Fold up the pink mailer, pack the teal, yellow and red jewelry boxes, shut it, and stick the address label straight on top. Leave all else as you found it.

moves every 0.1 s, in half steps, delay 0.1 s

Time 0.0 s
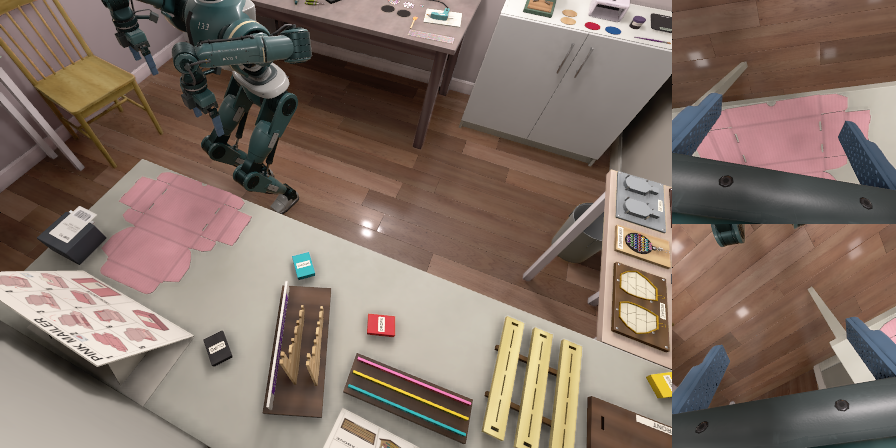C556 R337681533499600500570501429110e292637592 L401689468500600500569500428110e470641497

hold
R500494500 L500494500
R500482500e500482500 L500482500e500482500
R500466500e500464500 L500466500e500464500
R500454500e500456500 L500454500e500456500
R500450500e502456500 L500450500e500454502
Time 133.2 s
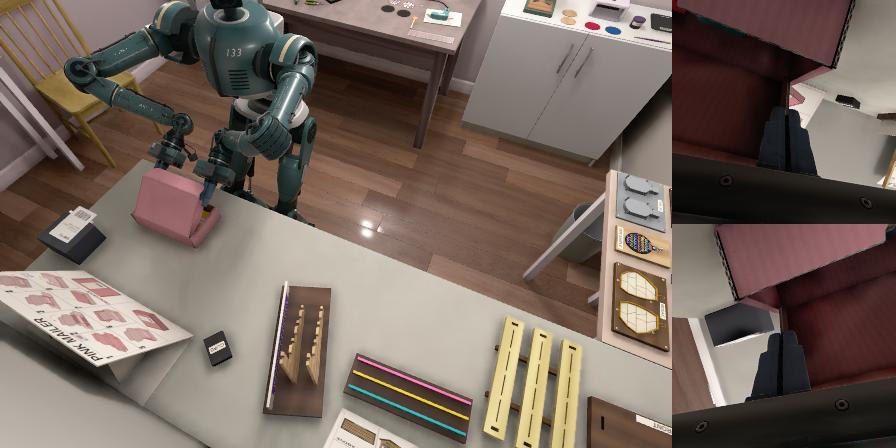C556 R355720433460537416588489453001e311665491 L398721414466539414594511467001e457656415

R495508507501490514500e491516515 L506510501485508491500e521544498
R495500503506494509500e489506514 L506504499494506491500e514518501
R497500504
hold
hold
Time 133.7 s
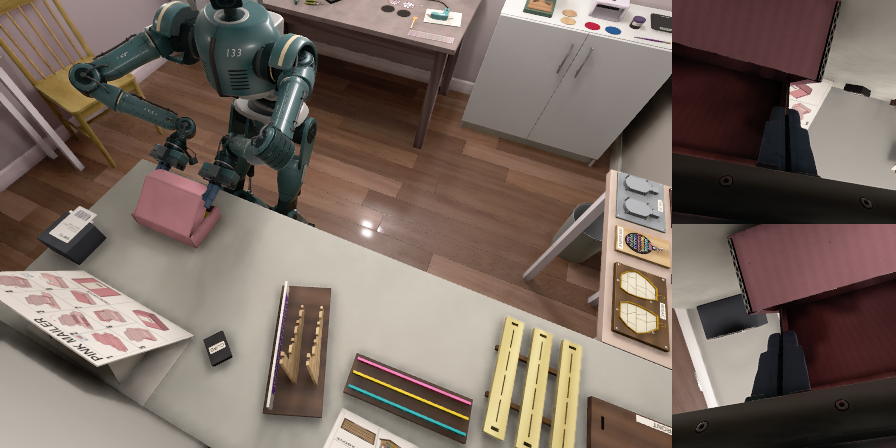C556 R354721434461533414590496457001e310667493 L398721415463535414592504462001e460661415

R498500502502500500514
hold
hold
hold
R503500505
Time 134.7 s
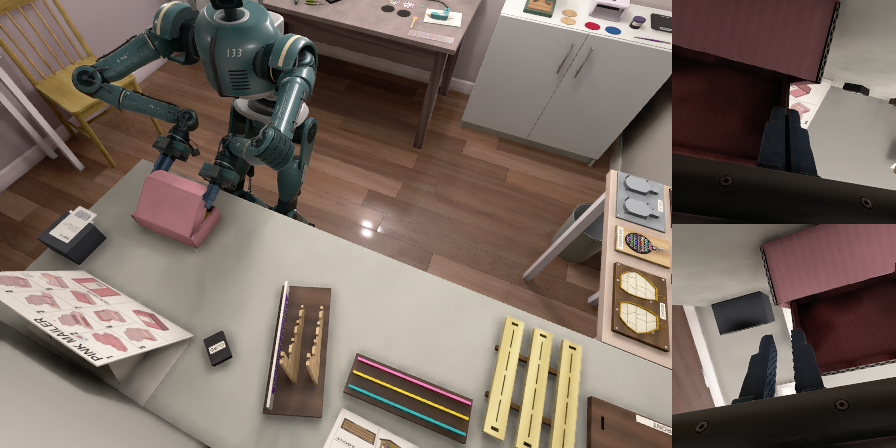C556 R351720445461534415590496457015e303674506 L398722415464535413593504463001e460661415

R485500505
R500500500
hold
R496498497502500498500
R488494486516500493500
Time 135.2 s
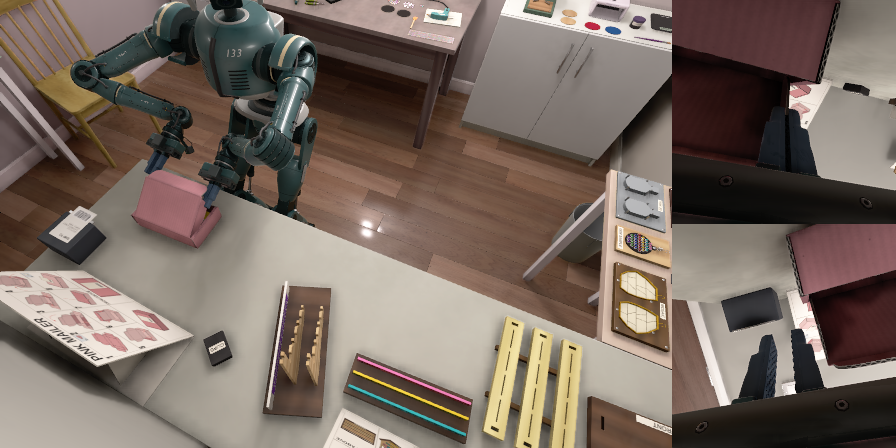C556 R349720446461535415590496457015e301674509 L398722415464535413593504463001e460661415

R478486476528500489500
R475480471533498486500
R479478472534498484500e485434515
R486470475534498484500
R493464480535498484500
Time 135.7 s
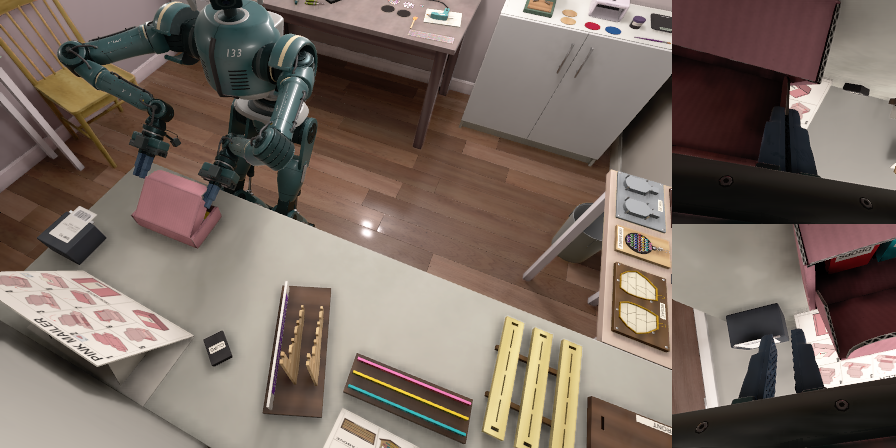C556 R343714438468563429591498458015e298658513 L398722415464535413593504463001e460661415

R502462488535498484500
R509460496535498484500
R518462499535498484500
R524466500535498484535
R532474502535498486500e518466469
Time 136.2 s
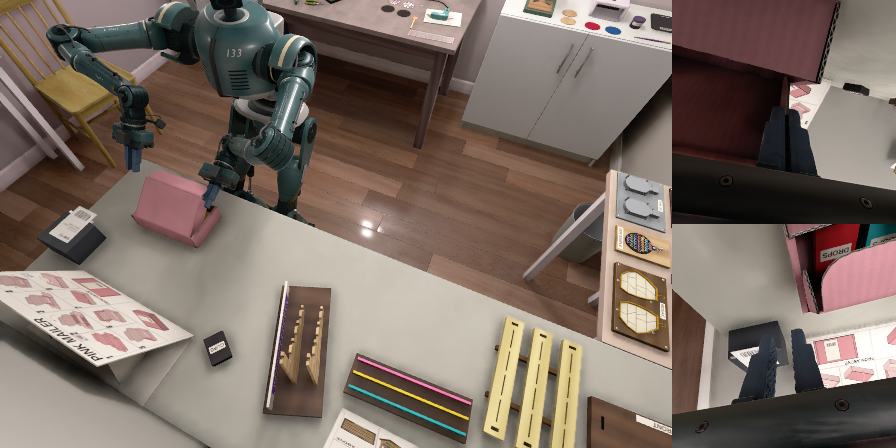C556 R346704436480586454591499459018e300646510 L398722415464535413593504463001e460661415

R540482505535498486500e521474463
R544492506534498484500e523484462
R548500507533498486500e526496456
R562508505524498490500e532498451
R577514502516500493500
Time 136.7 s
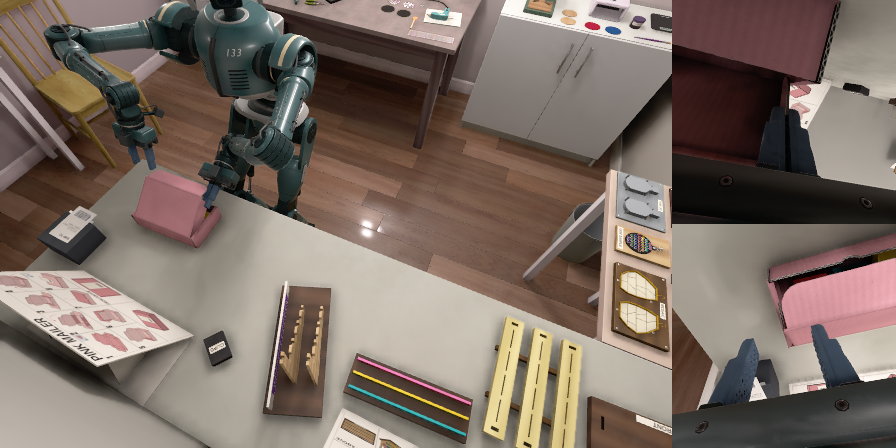C556 R359702438492598481592500461050e307642498 L398722415464535413593504463001e460661415

R581522493
R575532481
R552538481
R528538489
R511524496
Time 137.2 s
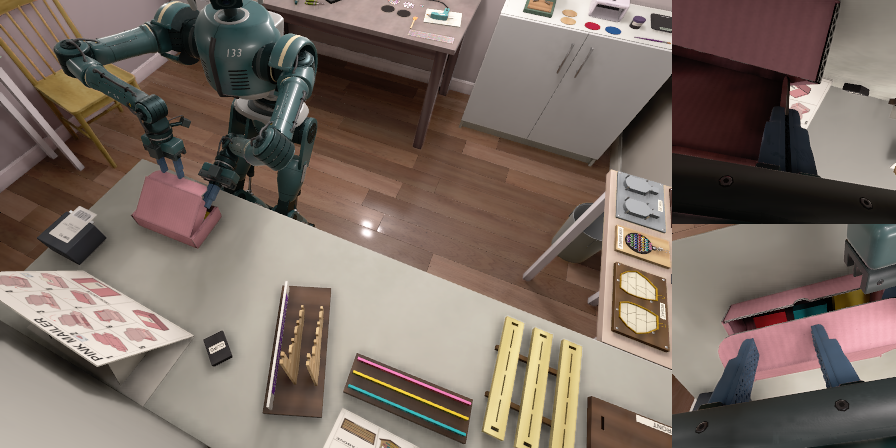C556 R376710435493599484592500460050e317646485 L399722415464535413593504463001e460661415

hold
hold
hold
L500500500500500502514
hold
hold
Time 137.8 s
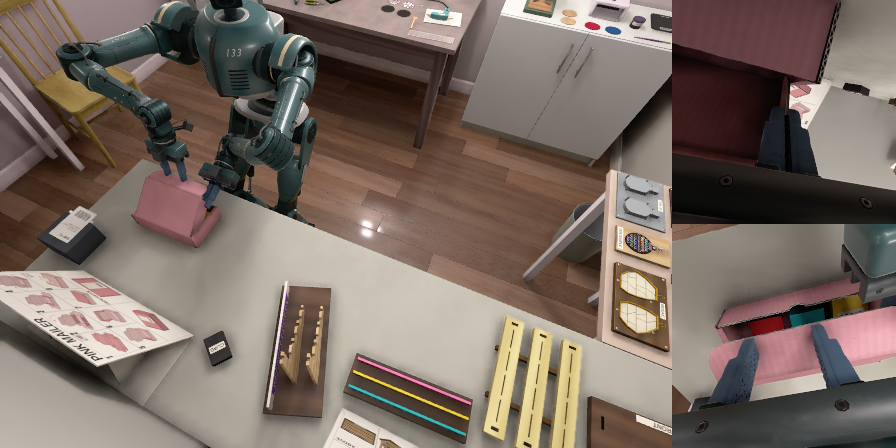C556 R376711435493598484592500461050e318647485 L399722415464534413593504463011e460661415

hold
L501500504
R500504500 L513498529e508528501
R502508500 L527496550e511544504
R502510502 L551496524e551538501
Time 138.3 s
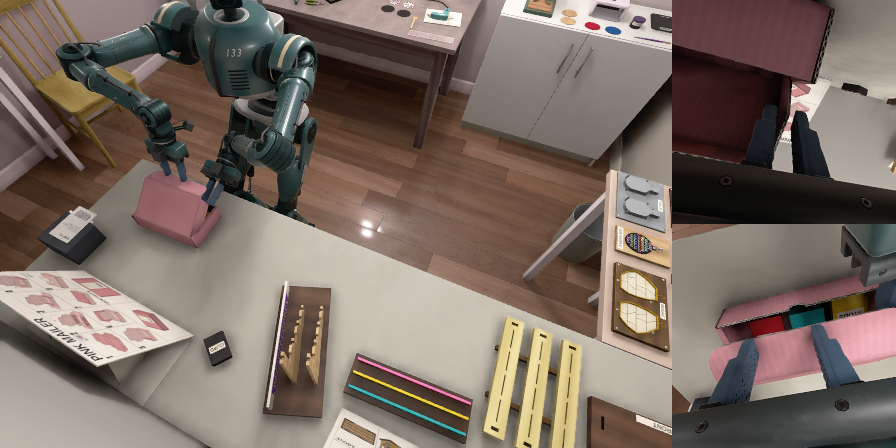C556 R376712435493598484592500460050e318647485 L401722419464535413593504463015e461664415

R501510504 L564494483e602524499
R501512504 L552484461e616508501
R501510504 L528472458500500498500e593494505
R502506502 L509480473e550496505
hold
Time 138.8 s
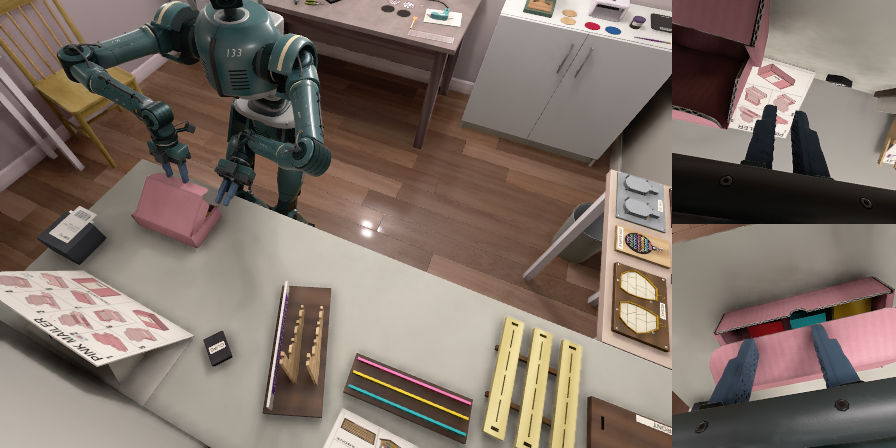C556 R377714436493598484592500461050e317648485 L412717413464535413593504463015e485669416

hold
hold
L500492480513506494500
L499480459527514487500
L499474453531516485500
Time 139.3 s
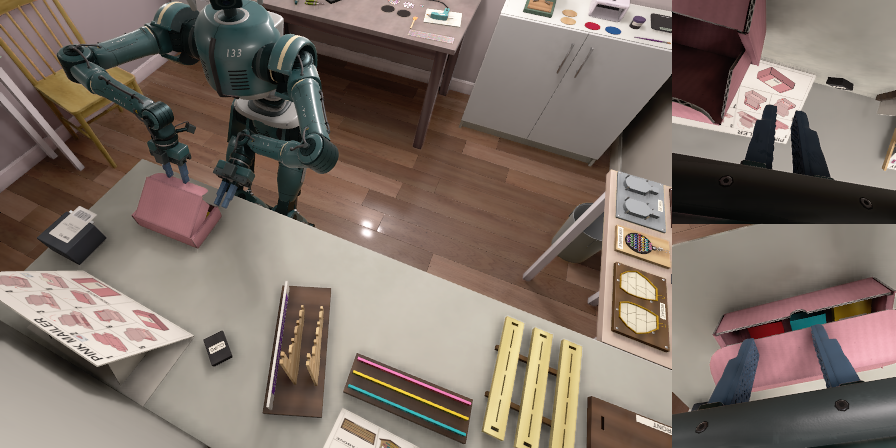C556 R377714436493598484592500461050e318648485 L412715409462545419591503459015e493662417

Re500500498 L496476457531516485540e561428520
L492478458531516485540
L483480458533516486540
R500502500 L472486464533516486540
L462490475531516485540
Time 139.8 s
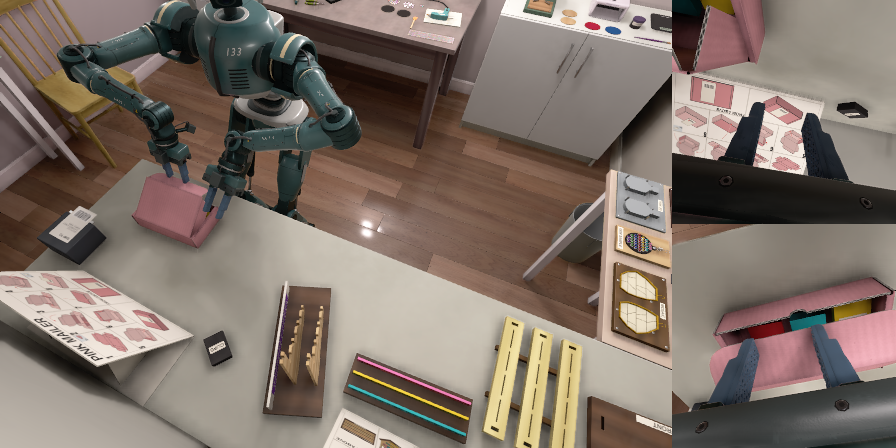C556 R377714436493598484592500460050e318648485 L408709397459571443584505446045e502646420

R500504502 L454496485532518484540
R498504502 L451502491534518484540e443464489
R497506504500498502500 L450504495533516486535
R497504504 L452504495531516485500
R497504504 L450506497531516485500
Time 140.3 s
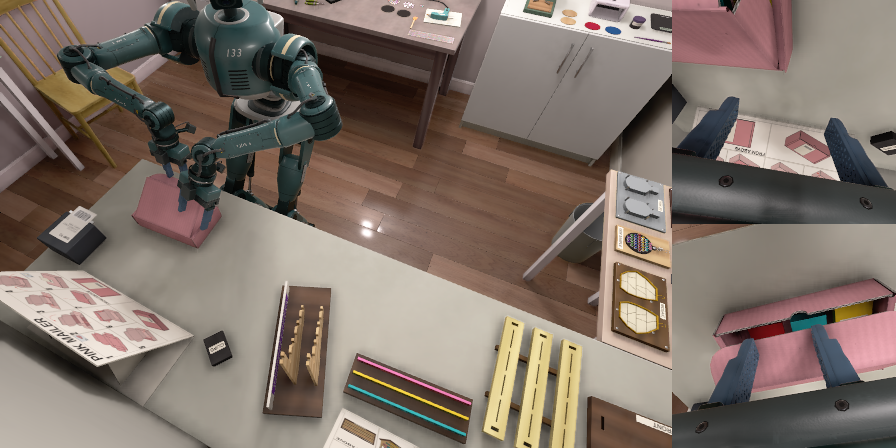C556 R376715436493598483592500461050e317649485 L395709393463589473576512436090e487639417

R497506504498500500500 L450506497532516484500
R497506504 L450506497532518484500
R497506504 L450506497531518485500
R498504502 L449508499531516485500
L447510500529516487500
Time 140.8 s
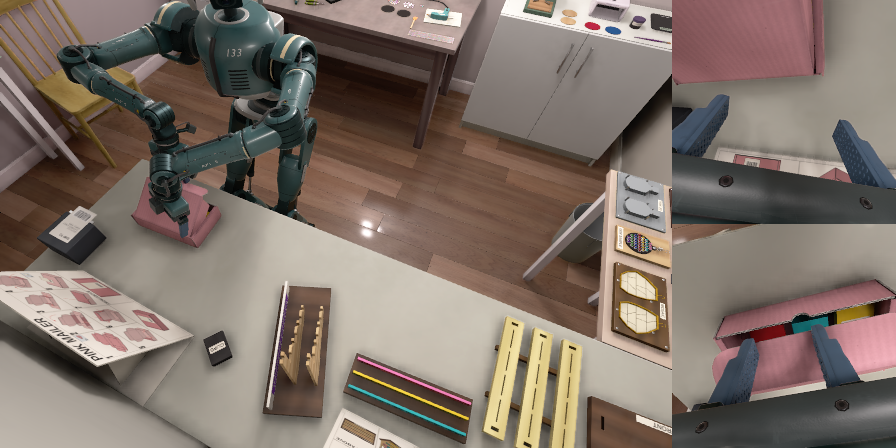C556 R376716437493598482592499461050e316649486 L382710392474597503568520430098e470643415

L441520509524514490500
L437532521516508493500
L437546531507504495500e422528526
Re502494498 L445554534
L465556526
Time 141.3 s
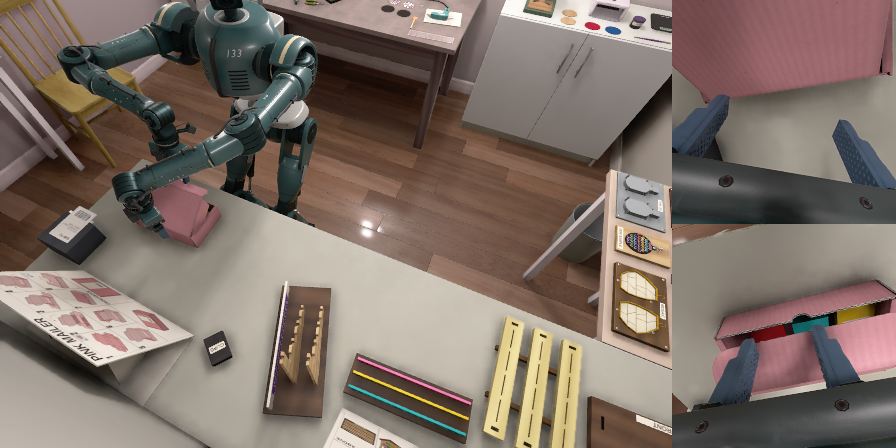C556 R376716437493598482592500461050e316649486 L365721399483596521563527427098e440654420

L487550516
L503534517
L508510520
L506500513
L503500505
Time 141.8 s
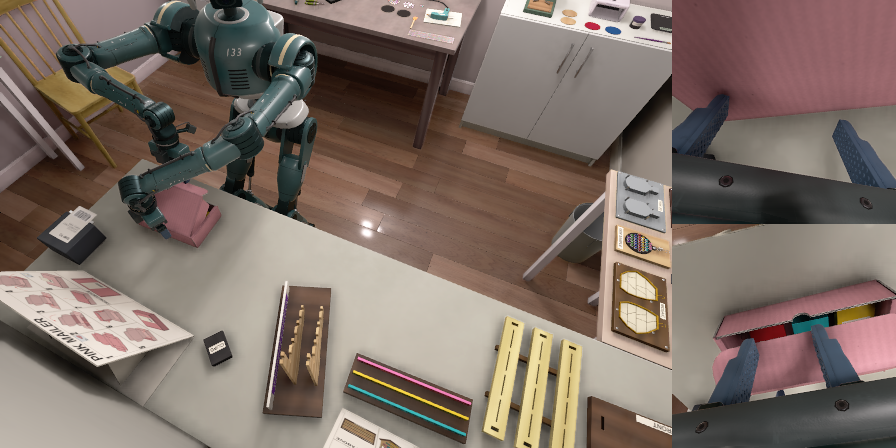C556 R376716437493598482592500461050e316648486 L364728404482596521563527428098e441657420

hold
hold
hold
R496504497489500506500 L503504505
R497508495477500512500 L505504507
R497508495473500513500 L505506507
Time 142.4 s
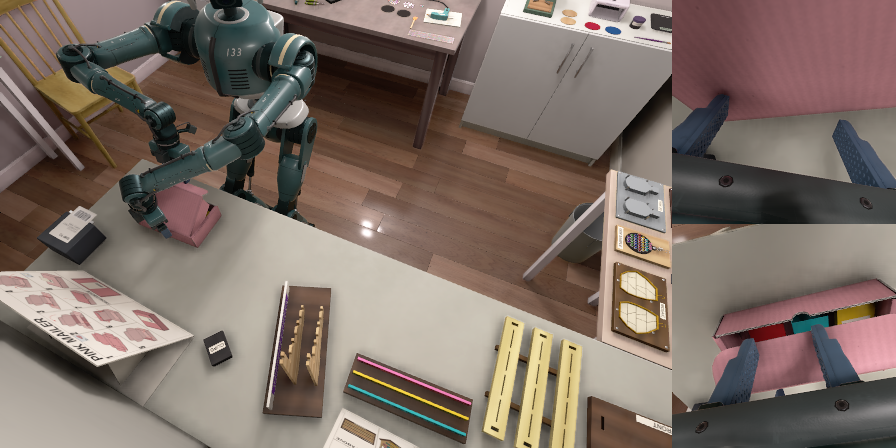C556 R376716437492597479592500462051e316648486 L364728404482596520564528428098e442657420

R495508495473502511500
R495508493473502511500
R495510493473500513500
R496514491473500513500e510504490
R494518489476502510500
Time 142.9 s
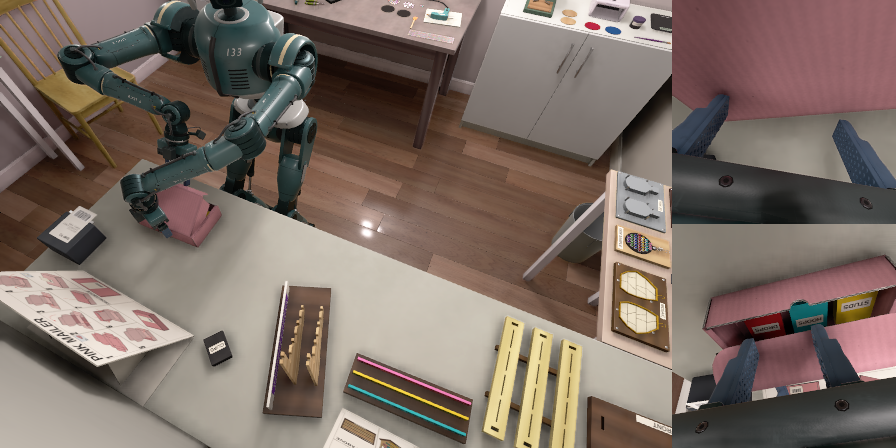C556 R375719436481586453593500462050e318649484 L364728404481596521564528428098e442657419

R492516486485502505500
R492514486
R492514486 L501508504
R493512484 L503512505
R494514489 L503518507
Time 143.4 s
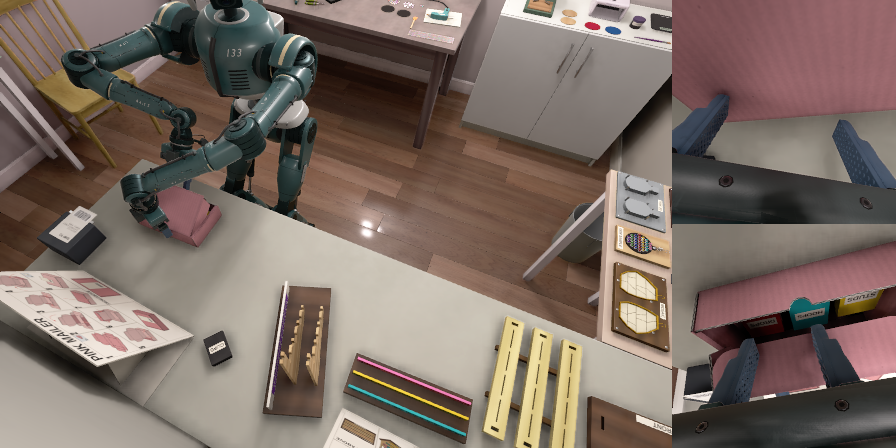C556 R374723433478581446592500462050e319652484 L364728404481596521564528428098e443657419

R497516495 L503524507
R498518498 L503524505
R498520498 L502522502
L502520500
R499504496
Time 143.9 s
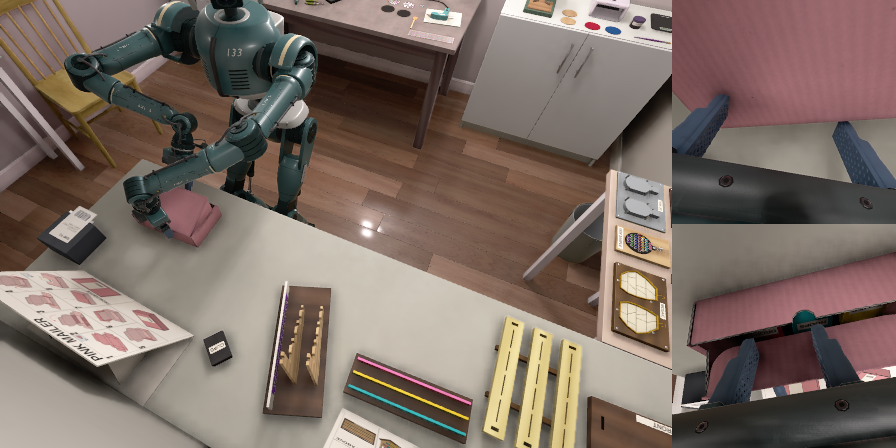C556 R374727433478581446592500462050e319655483 L364730405481596522563529428098e443659419

hold
R497500495
hold
L500518498
L500520498
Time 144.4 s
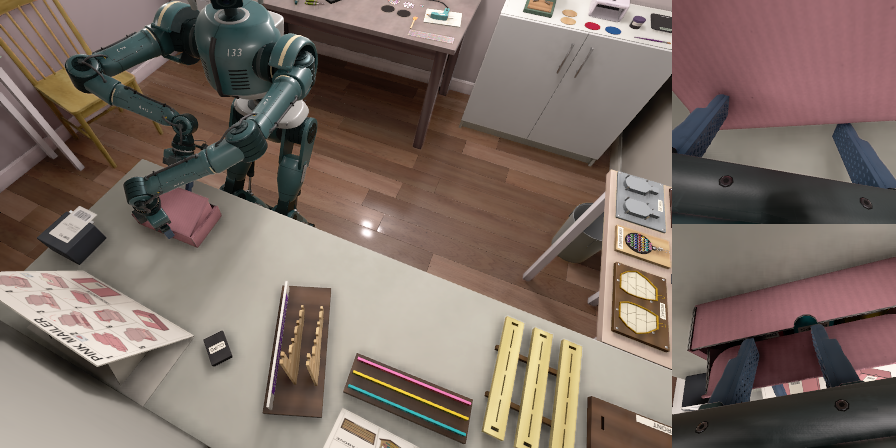C556 R374727433478581446592500461050e319655483 L364731405481596522563529428098e443659419

L500518498
R498496498 L500518498
R500480520e497480504 L500522498
R496464542500500502500e492474511 L500526498
R469466533501496506500e470470529 L500528498
